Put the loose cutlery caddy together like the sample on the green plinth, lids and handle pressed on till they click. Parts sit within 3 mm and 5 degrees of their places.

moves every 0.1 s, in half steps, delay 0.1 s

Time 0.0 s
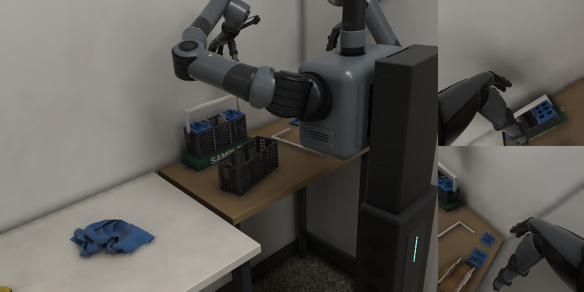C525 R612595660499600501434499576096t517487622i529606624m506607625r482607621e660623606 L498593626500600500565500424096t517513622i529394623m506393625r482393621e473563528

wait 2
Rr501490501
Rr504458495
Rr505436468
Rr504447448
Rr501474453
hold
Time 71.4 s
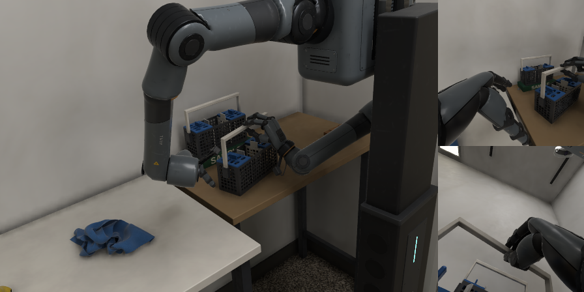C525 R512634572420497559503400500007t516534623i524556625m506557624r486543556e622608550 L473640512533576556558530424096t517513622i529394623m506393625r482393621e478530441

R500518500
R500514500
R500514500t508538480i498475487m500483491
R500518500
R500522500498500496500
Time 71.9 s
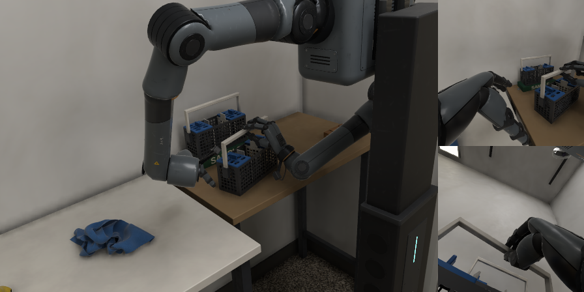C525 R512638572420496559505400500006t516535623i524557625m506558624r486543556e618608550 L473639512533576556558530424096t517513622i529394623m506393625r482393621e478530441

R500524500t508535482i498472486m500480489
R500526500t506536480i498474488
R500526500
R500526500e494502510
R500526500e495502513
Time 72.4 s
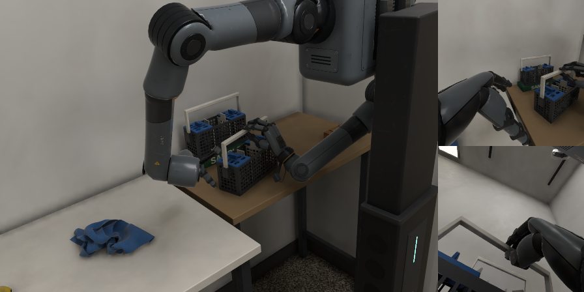C525 R512639572420495560506400499006t516539622i525561626m506562625r486543556e615608550 L473639512533576556558530425096t517513622i529394623m506393625r482393621e478531441

Re497502508
hold
hold
R500514500
R500502500
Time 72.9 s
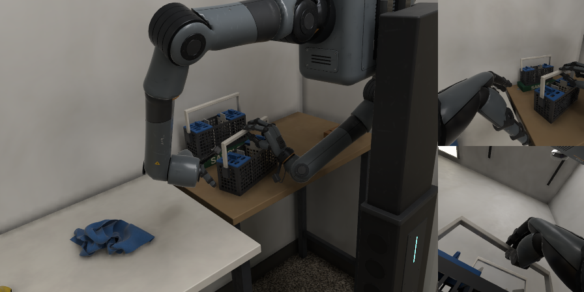C525 R512639572420495560506400499006t516539622i525562626m506563625r486543556e614608553 L473639512533576556558530425096t517513622i529394623m506393625r482393621e478531441

R498494501
R500488500
R502490499i498475489m500480490
R502492499
hold
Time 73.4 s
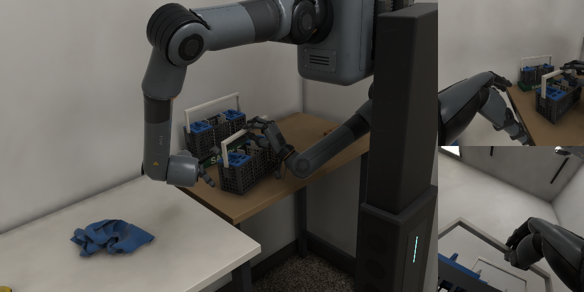C525 R512637572420498559503400500006t516535623i524558626m506559624r486543556e619608552 L473640512533576556558530425096t517513622i529394623m506393625r482393621e478530441

R500498500
hold
hold
hold
hold
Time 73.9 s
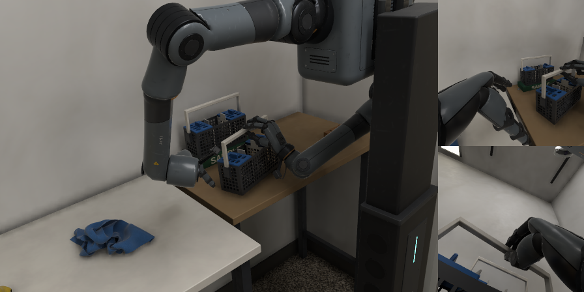C525 R512637572420498559503400500006t516535623i524558626m506559624r486543556e620608552 L473640512533576556558530425096t517513622i529394623m506393625r482393621e478530441

R505502497504500503500i498478490m500482491
R508504494504500505500
R510504493503500505500
R508504494503502505500
R505504496
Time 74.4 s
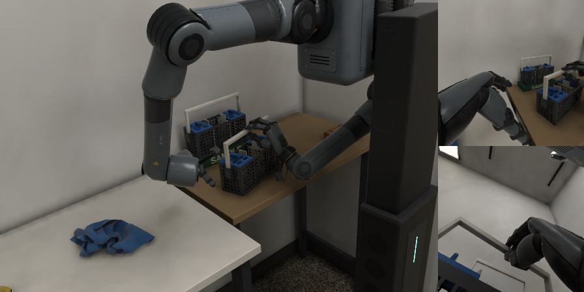C525 R513638571420494559506400498006t516536623i524558626m506559625r486543556e618608552 L473640512533576556558530424096t517513622i529394623m506393625r482393621e478530441

R502502499503500501500
Rt507539479
hold
R500500500t504530486i499483493m500486493
Rt501511497i500494498m500495498
Rt500499500i500501500m500501500
Rt500499500i500501500m500501500
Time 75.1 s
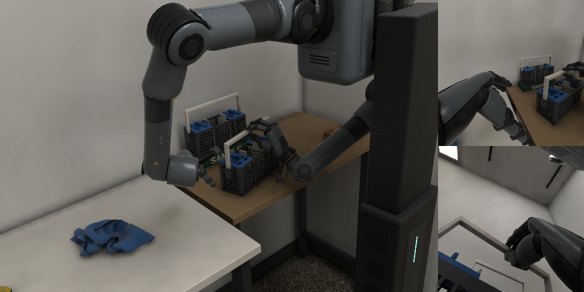C525 R514638571420492560507400497007t516535623i524558626m506559625r486543556e617608552 L473640512533576556558530424096t517513622i529394623m506393625r482393621e478530441

Rt500499500i500502500m500502500
Rt500498500i500502500m500502500
Rt500495499i501506499m500505499r500499502
Rt501488500i501511499m500510500r500499505
Rt501485500i501515499m500514500r500497507
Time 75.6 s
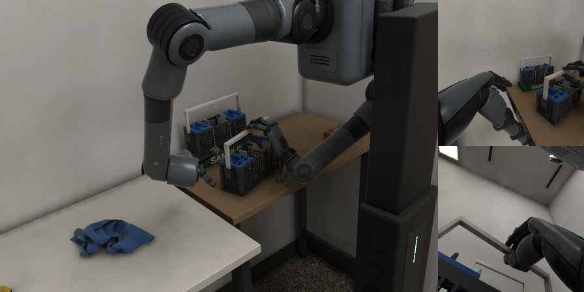C525 R514638571420492560507400497017t516530623i525563625m506564625r487542557e617608552 L473640512533576556558530424096t517513622i529394623m506393625r482393621e478530441

Rt501483501i502516500m500517500r500498507
Rt500485501i501515500m500515500r500499505
Rr500500503
Rt500495500
Rr500500501
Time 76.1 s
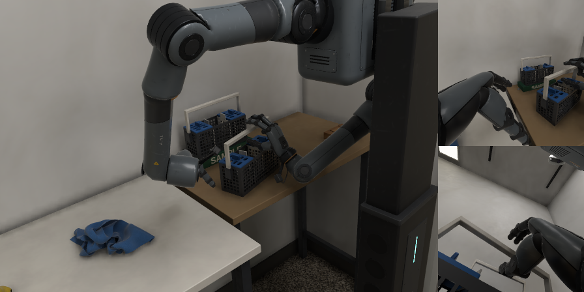C525 R514638571420492560507400497059t516509624i527584625m506585625r487540566e617608552 L473640512533576556558530424096t517513622i529394623m506393625r482393621e478530441

hold
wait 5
R504500498
R516500488
R532498478
R540494472
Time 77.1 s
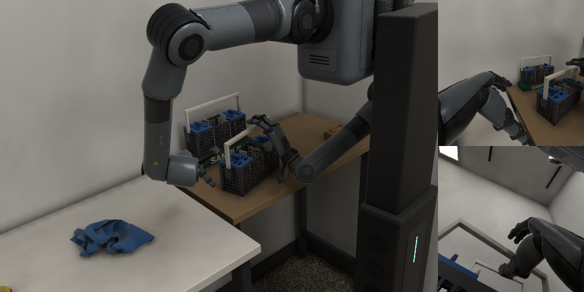C525 R516638569420492560507400497060t517509624i527585625m506585625r487540566e618608552 L473640512533576556558530424096t517513622i529394623m506393625r482393621e478530441

R542486468
R542470468
R541458471
R533462477
R524470481
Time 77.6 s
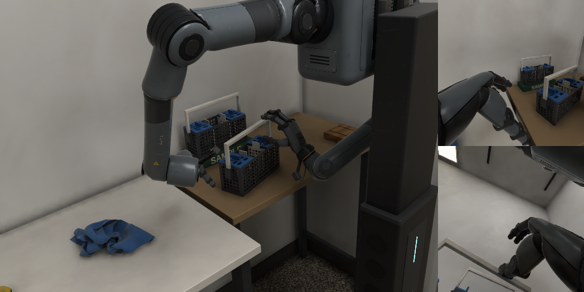C525 R527631561420493560507400497060t517509624i527585625m506585625r487540566e633606547 L473640512533576556558530424096t517513622i529394623m506393625r482393621e478530441

R513484489
hold
hold
hold
hold
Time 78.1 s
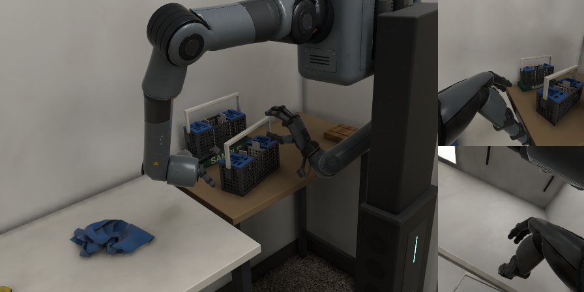C525 R530628559420493560507400497060t517509624i527585625m506585625r487540566e638605546 L473640512533576556558530424096t517513622i529394623m506393625r482393621e478530441

R501498502
hold
R500500500
hold
hold
hold
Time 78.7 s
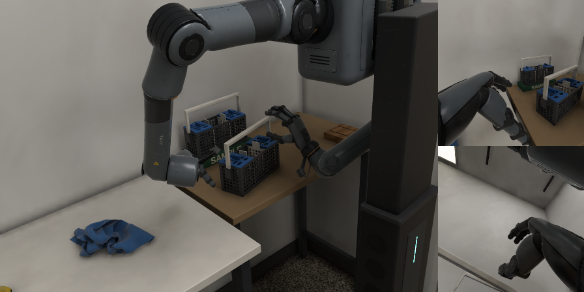C525 R530628559420492560507400497060t517509624i527585625m506585625r487540566e638605546 L473640512533576556558530424096t517513622i529394623m506393625r482393621e478530441

hold
hold
hold
hold
hold
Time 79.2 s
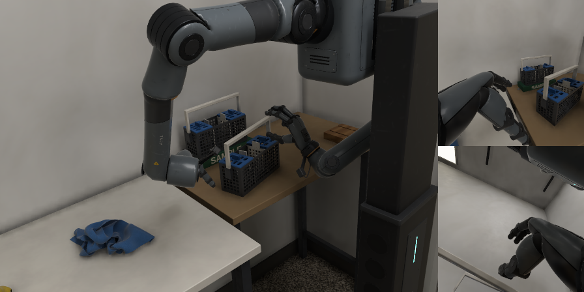C525 R530628559420492560507400497060t517509624i527585625m506585625r487540566e638605546 L473640512533576556558530424096t517513622i529394623m506393625r482393621e478530441

done
